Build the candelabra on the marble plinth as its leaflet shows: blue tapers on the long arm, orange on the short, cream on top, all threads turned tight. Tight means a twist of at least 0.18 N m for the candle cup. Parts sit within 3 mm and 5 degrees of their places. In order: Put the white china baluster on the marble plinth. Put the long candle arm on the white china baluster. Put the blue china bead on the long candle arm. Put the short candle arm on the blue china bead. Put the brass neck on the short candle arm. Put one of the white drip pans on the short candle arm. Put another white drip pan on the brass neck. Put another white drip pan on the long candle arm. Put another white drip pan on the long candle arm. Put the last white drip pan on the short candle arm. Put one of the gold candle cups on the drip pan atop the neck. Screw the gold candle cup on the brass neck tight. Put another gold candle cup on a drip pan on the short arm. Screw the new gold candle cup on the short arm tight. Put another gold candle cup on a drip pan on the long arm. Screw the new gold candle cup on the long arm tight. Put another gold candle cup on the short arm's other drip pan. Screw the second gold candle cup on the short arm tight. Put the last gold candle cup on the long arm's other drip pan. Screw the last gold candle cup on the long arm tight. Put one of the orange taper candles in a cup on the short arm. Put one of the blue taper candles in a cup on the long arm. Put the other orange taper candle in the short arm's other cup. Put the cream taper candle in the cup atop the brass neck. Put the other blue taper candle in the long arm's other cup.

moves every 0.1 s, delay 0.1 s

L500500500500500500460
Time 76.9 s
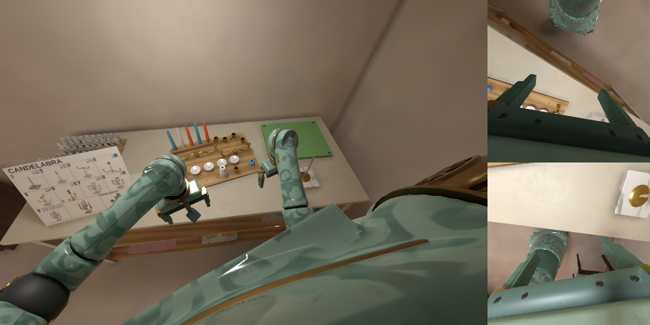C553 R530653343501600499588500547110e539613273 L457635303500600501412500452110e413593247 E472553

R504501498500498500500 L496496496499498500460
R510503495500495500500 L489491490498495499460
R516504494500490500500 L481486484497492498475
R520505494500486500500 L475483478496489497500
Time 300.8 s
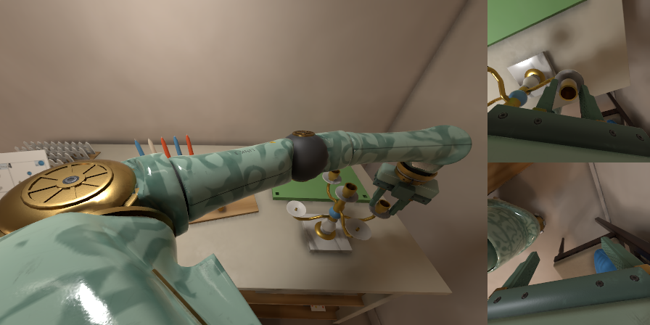C541 R611658191500600500597500475110e545618168 L599607325500600500587500451038e528552314 E550541

L500500500500447500500
L499499499500448500500
L499499500500448501500
L499500500500448501500
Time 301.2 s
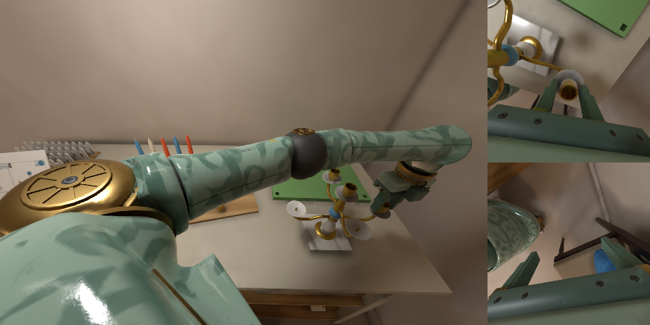C541 R611658191500600499597500475110e545618168 L599607325500600500593500537038e528551315 E550541

L500500499501448500500e500495501
L500499500501447500500
L499499500500447500500
L499500499500448500500
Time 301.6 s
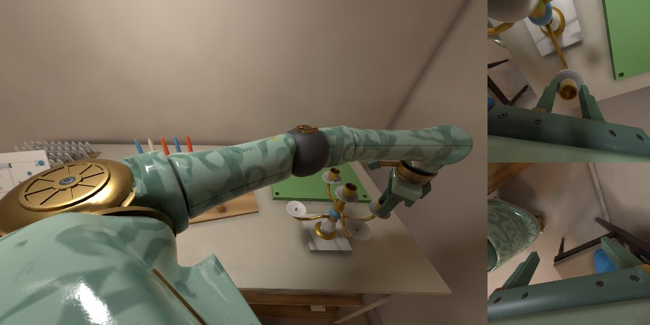C541 R611658191500600499597500475110e545618168 L599607325500600500548500588038e528550315 E550541

L500500500500448500500
L500499500500448500500
L499499500501447500500
L499499500501447500500
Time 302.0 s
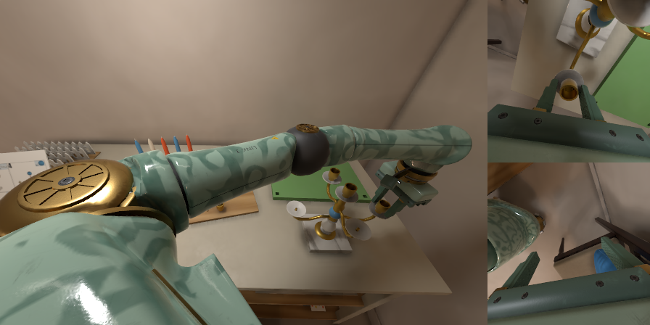C541 R611658191500600499597500475110e545618168 L599607325500600500471500596038e528549315 E550541

L499500500500448500500e502494500
L500500500500448500500
L500499500500448500500
L500499500500447500500
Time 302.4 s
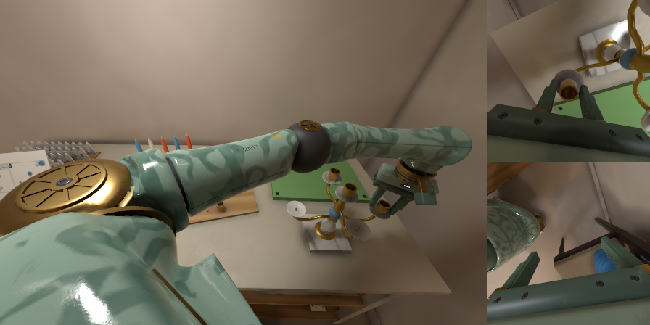C541 R611658191500600500597500475110e545618168 L599607325500600500408500538038e528547315 E550541

L500499500500447500500
L499500499500448500500
L499500499501452500500
L499499500501470500500
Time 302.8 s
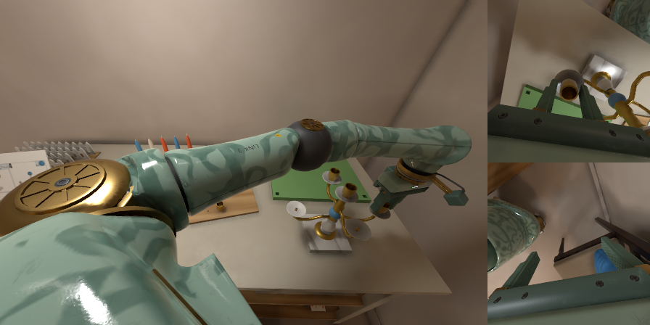C541 R611658191500600499597500475110e545618168 L599607325500600500407500463038e528547315 E550541

L500499500500489500500
hold
hold
L499500500500500500479
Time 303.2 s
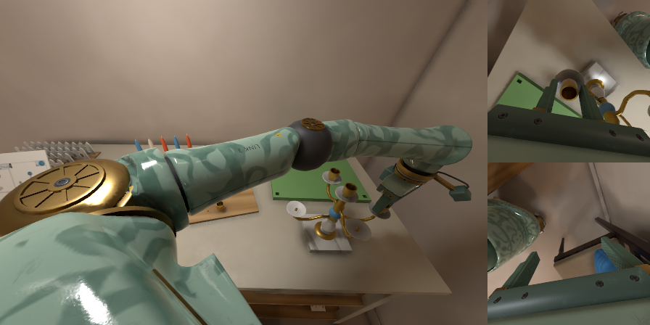C541 R611658191500600499597500475110e545618168 L599607325500600500411500454038e528546315 E550541

hold
hold
hold
L500499500500504500500
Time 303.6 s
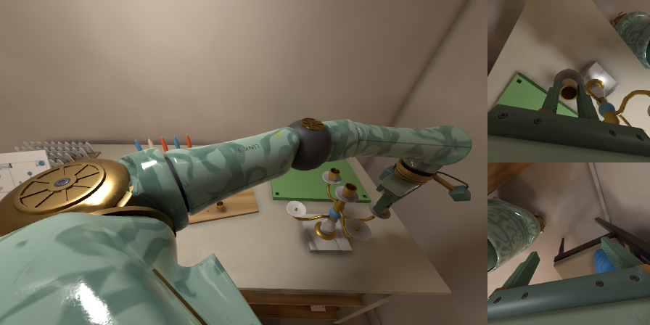C541 R611658191500600499597500475110e545618168 L599607325500600500411500454028e528547315 E550541

L500499500500524500500e501498500
L500499500500544500500
L500499500499553500500
L500500500499555500500
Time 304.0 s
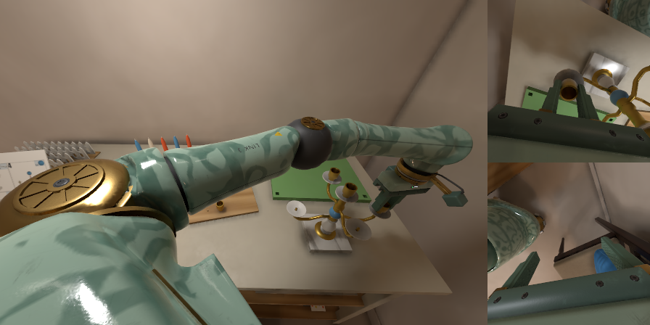C541 R611658191500600499597500475110e545618168 L599607325500600500400500507028e528547315 E550541

L500500500499556500500
L500500500499556500500
L499500500499556500500
L499500500499555500500e499500501
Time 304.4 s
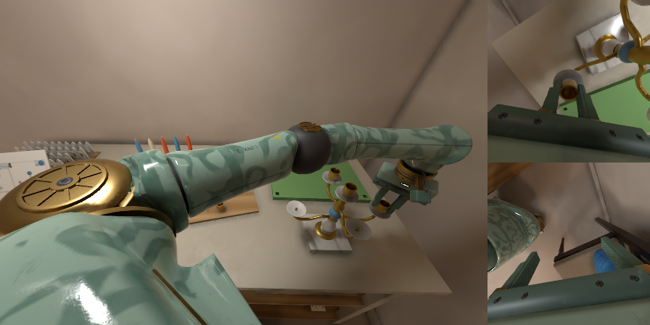C541 R611658191500600499597500475110e545618168 L599607325499600500431500572028e528548315 E550541

L499500500499555500500
L499500500499555500500
L499500500499556500500
L499500500499556500500
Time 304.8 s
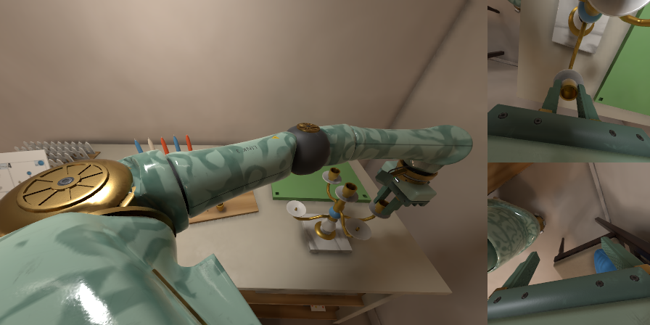C541 R611657191500600500597500475110e545618168 L599607325500600501507499600028e528549315 E550541

L499500500499555500500
L499500500499555500500
L499500500499556500500
L499500500499556500500e502499499
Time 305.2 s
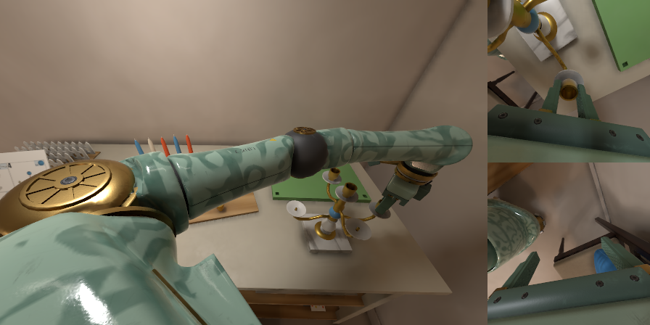C541 R611657191500600500597500475110e545618168 L599607325500600501579499562028e527551315 E550541

L499500500499555501500
L499500500499555501500
L500500500499556501500
L500500500499556500500
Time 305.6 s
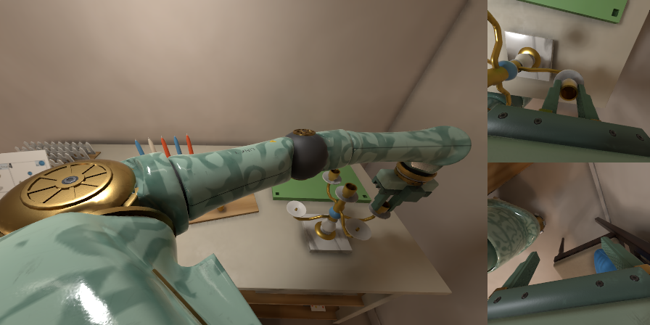C541 R611658191500600500597500475110e545618168 L599607325500600500596500473028e528552314 E550541

L500500500500555500500
L500500500500555500500
L500500500499556500500
L500500500499552500500
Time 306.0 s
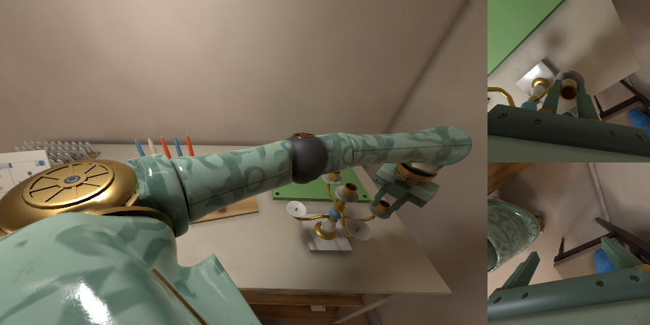C541 R611658191500600500597500475110e545618168 L599607325500600500553501415028e528553314 E550541

L500500500499532500500
L500500500500512500500
hold
hold
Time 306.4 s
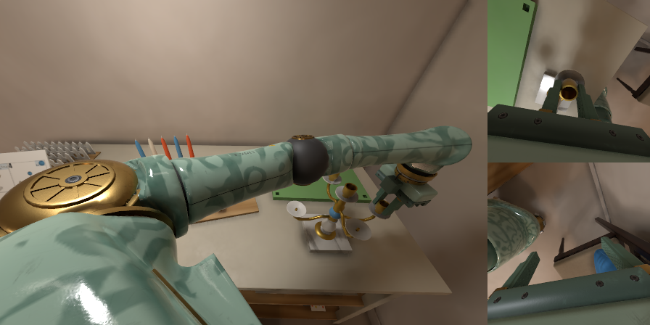C541 R611658191500600499597500475110e545618168 L599607325499600500516501401028e528554314 E550541

L500500500500499500510
hold
hold
hold
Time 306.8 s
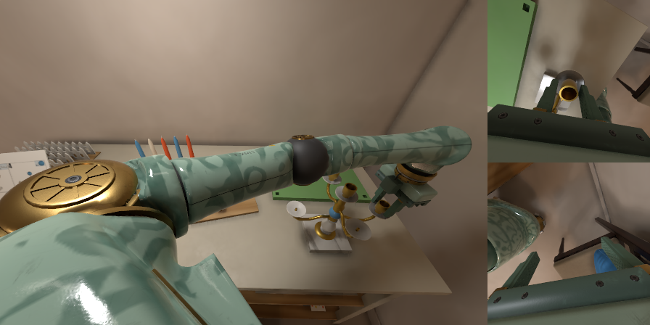C541 R611658191500600499597500475110e545618168 L599608325499600500517500401038e528554313 E550541

L499499499500496500500
L500499499500477500500e499495502
L500500500500456500500
L500499501500446500500
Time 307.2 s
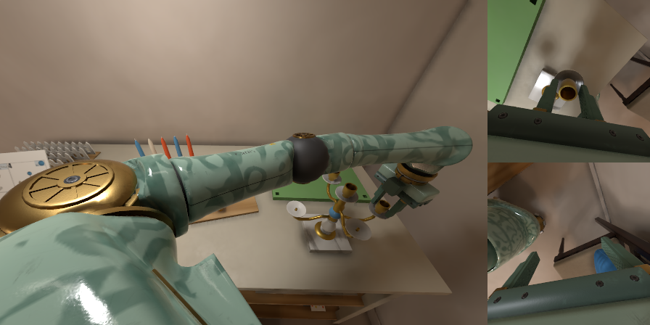C541 R611658191500600499597500475110e545618168 L599607325499600500549500413038e528552314 E550541

L499499500501445500500
L499499500501445500500
L499500500501444500500
L500500500500444500500
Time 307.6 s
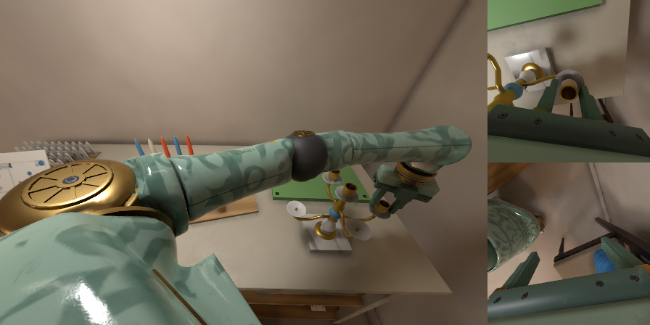C541 R611658191500600499597500475110e545618168 L599607325500600500597500478038e527552315 E550541

L500500499500445500500
L500499499500445500500e500495501
L499499499501444500500
L499499500501444501500
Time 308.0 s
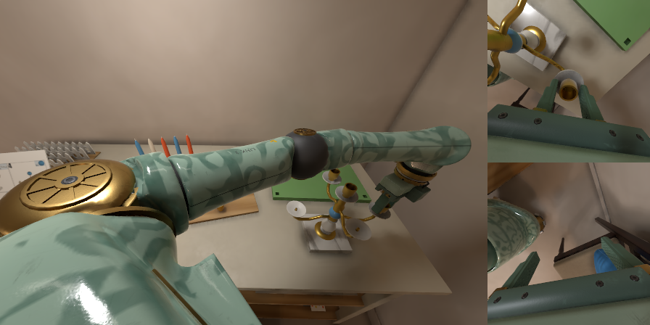C541 R611658191500600499597500475110e545618168 L599607325500600500582500558038e527551315 E550541

L499500500500445500500
L500499500500445500500
L499499500500445500500
L500499500500444500500e501494501
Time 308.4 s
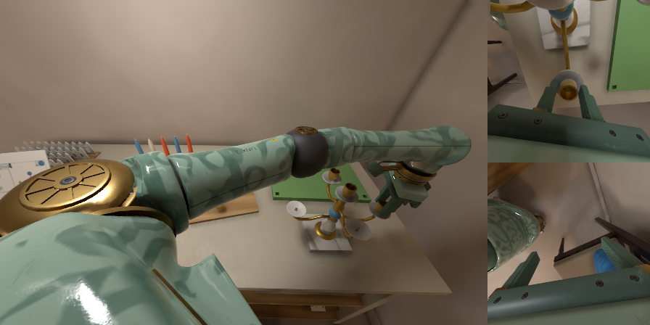C541 R611658191500600499597500475110e545618168 L599607325500600500512500599038e527550315 E550541

L499500500500444500500
L500499500501445500500
L499499500500445500500
L499499499500444500500
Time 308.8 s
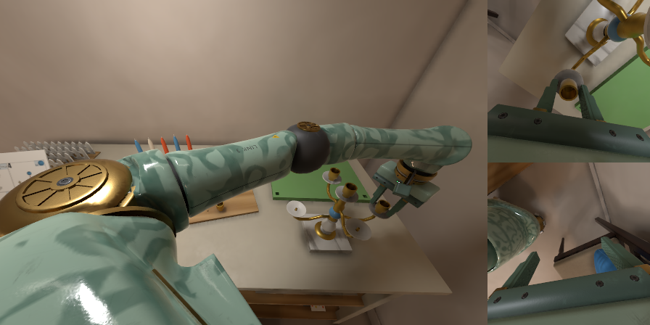C541 R611658191500600499597500475110e545618168 L599607325500600500435500576038e527548316 E550541

L499500500500444500500
L500500500500445500500
L500499500500445500500
L500499500501445500500e502493499
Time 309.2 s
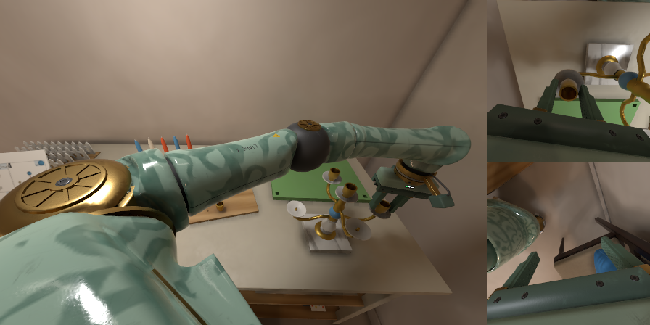C541 R611658191500600499597500475110e545618168 L599607325500600500400500502038e527547316 E550541

L500499500501448500500
L500499500500467500500
hold
hold
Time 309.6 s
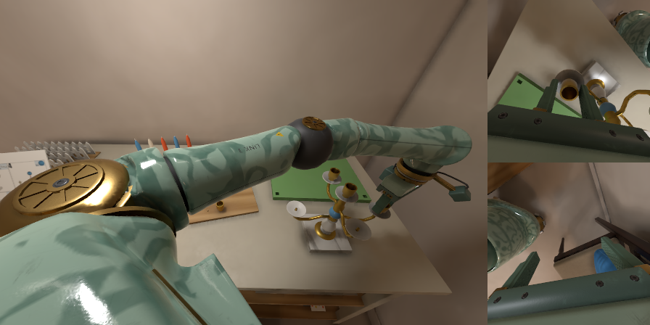C541 R611658191500600499597500475110e545618168 L599607325500600500411500454038e528546315 E550541

L499500499
hold
hold
L500499500500500500480
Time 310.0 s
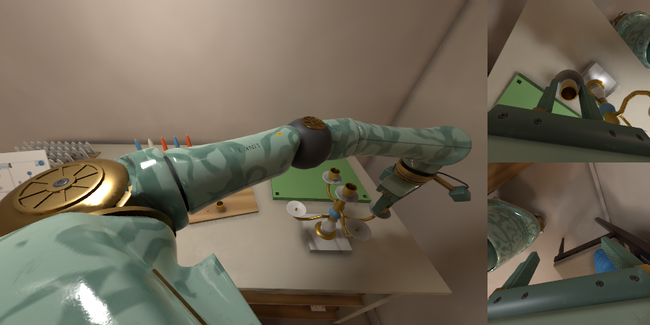C541 R611658191500600499597500475110e545618168 L599607325500600500411500454038e528546316 E550541

hold
hold
hold
L500499500500504500500
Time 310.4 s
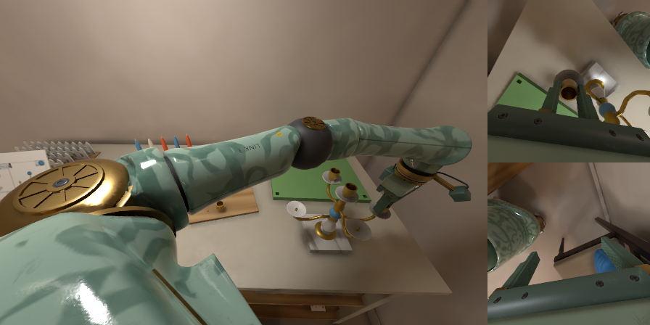C541 R611658191500600499597500475110e545618168 L599607325500600500411500454028e528546315 E550541

L499499500500523500500
L499500500500544500500
L500500500499554500500
L500500500499555500500
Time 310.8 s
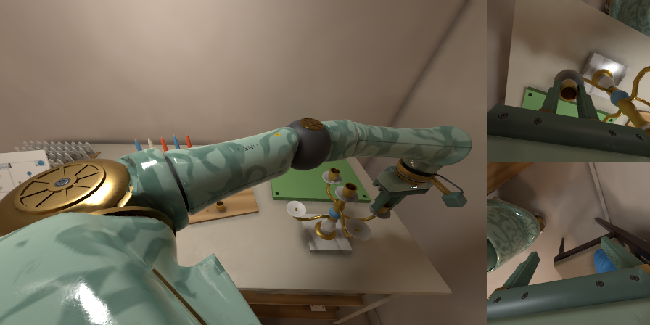C541 R611658191500600500597500475110e545618168 L599607325500600500400500507028e528547315 E550541

L500500500499555500500
L499500500499555500500
L499500500499556500500e500500500
L499500500499556500500
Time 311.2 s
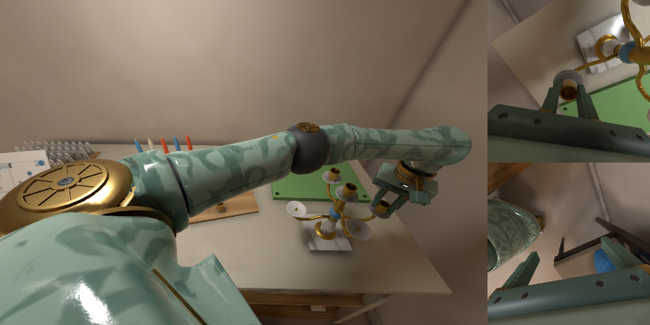C541 R611658191500600499597500475110e545618168 L599607325500600500438500579028e527549316 E550541

L500500500499555500500
L500500500499555500500
L500500500499555500500
L499500500499556500500
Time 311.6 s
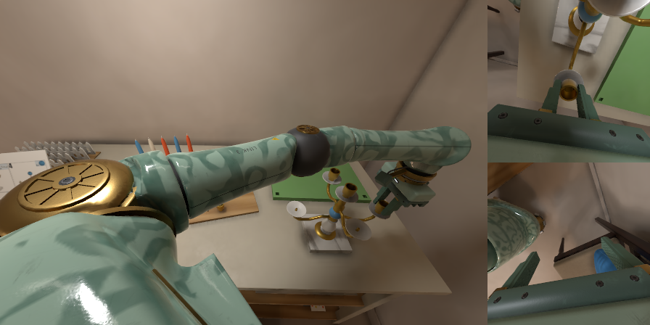C541 R611658191500600500597500475110e545618168 L599608325500600501517500599028e528550315 E550541

L499500500499556500500
L499500500499555500500
L499500500499555500500
L500500499499556500500e501499499
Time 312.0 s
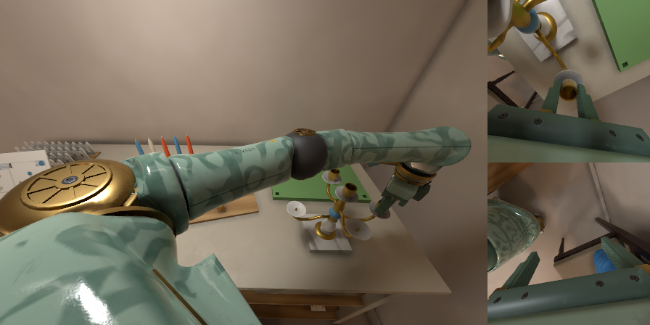C541 R611658191500600500597500475110e545618168 L599608325500600501584499554028e527552315 E550541

L499500499499556501500
L499500500499555501500
L499500500499556501500
L499500500499556501500
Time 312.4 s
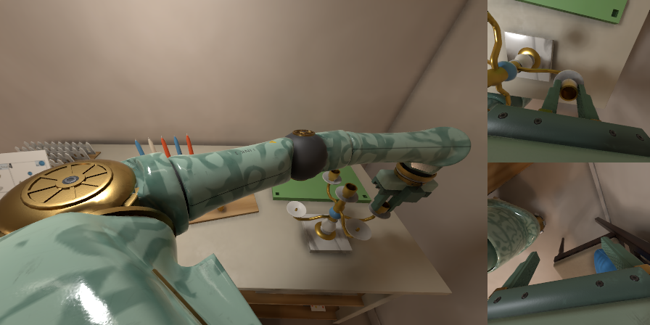C541 R611658191500600500597500475110e545618168 L599608325500600501596500473028e527552315 E550541

L499500500499555501500
L499500500499555501500
L499500500499556500500
L499500500499552500500
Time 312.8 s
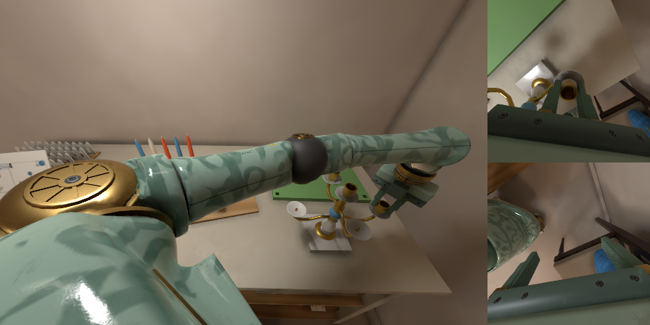C541 R611658191500600500597500475110e545618168 L599608325500600500544500410028e527554314 E550541

L499500500499532500500e501499501
L500500499500511500500
L500500499500502500500
hold
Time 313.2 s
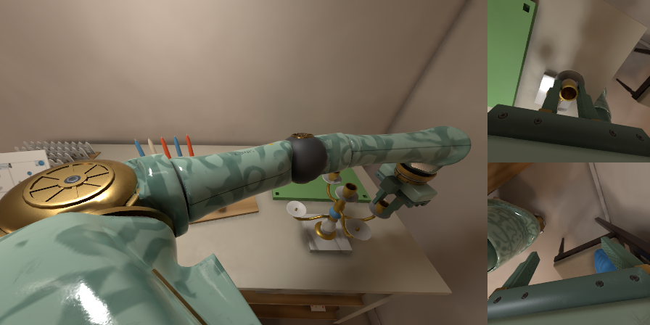C541 R611658191500600499597500475110e545618168 L599608325500600501517501401028e528553314 E550541

hold
L499500500500500500510
hold
hold
hold
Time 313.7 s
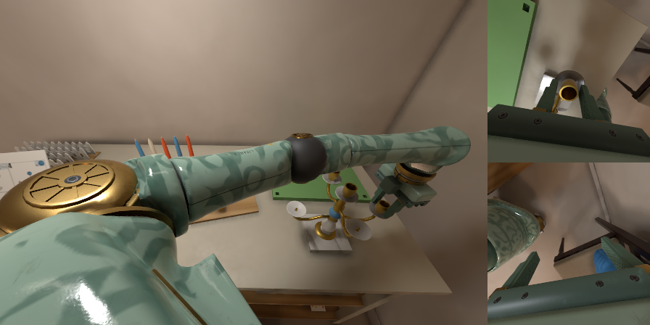C541 R611658191500600499597500475110e545618168 L599608325500600500517500401038e527553315 E550541

L500499499500496500500
L500499499500477500500
L500499500500456500500
L500500501500446500500
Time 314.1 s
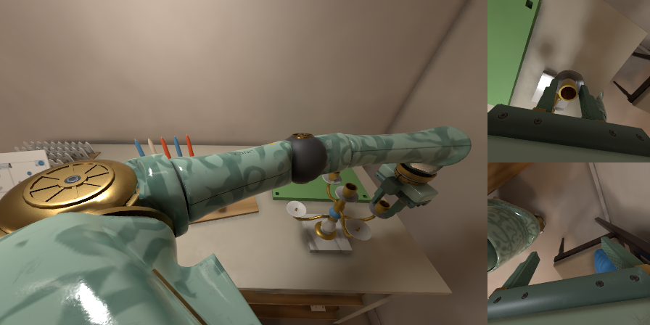C541 R611658191500600499597500475110e545618168 L599608325500600500531500405038e527553314 E550541

L500500500500444500500
L499499500501444501500e500495501
L499499500501445501500
L500499500501445500500
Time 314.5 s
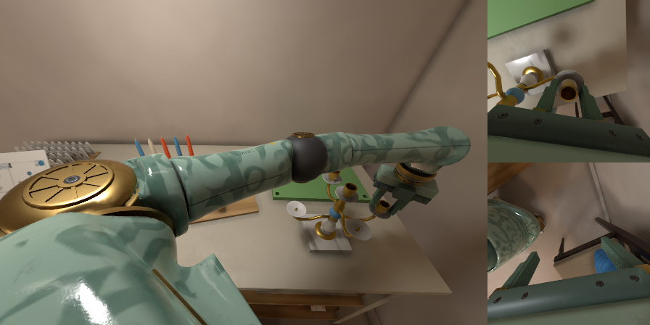C541 R611657191500600499597500475110e545618168 L599607325500600500595501468038e528552315 E550541

L499500500500445500500
L499499500500444500500
L499499500500444500500
L500499499501445500500
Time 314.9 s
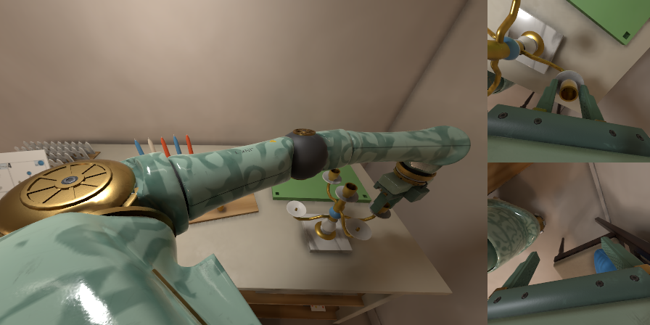C541 R611657191500600499597500475110e545618167 L599607325500600500587500549038e527551315 E550541

L500500499501445501500e500494498
L500500500500444500500
L499499500500444500500
L499499500500445500500
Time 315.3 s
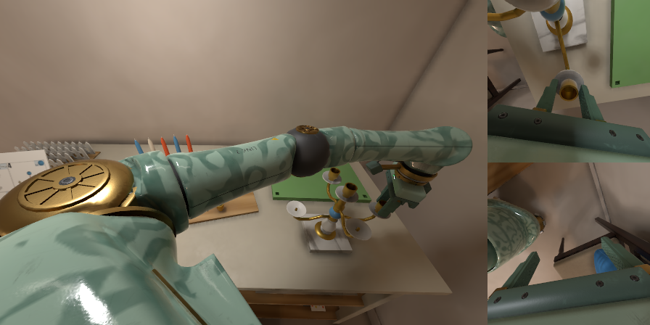C541 R611658191500600499597500475110e545618168 L599608325500600500522500598038e527550315 E550541

L499499500500445500500
L500499500500444500500
L500500500501444500500
L500500500501445500500e501494499
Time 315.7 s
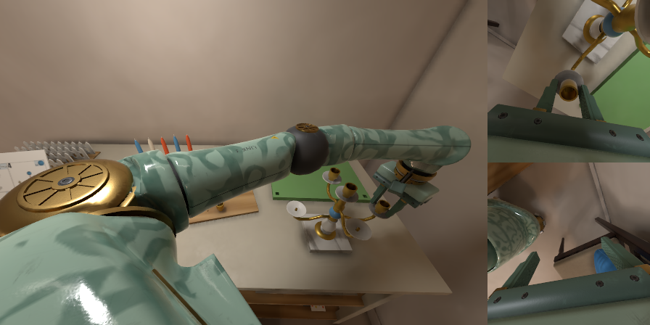C541 R611657191500600499597500475110e545618168 L599607325500600500451500587038e527549315 E550541

L499499500500445500500
L499499500500445500500
L499500500500444500500
L500499499500444500500
